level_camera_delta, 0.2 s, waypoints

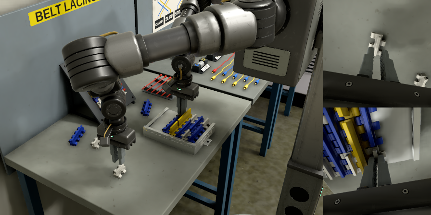R 76 756 1153, 0 100 0, -85 0 53, 5. L -137 757 877, 0 100 0, -89 0 47, 14. Base. Camera 815, 0 54 84, 100 0 0

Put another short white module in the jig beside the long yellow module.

R499501499500501500495 L500500500 B500500500
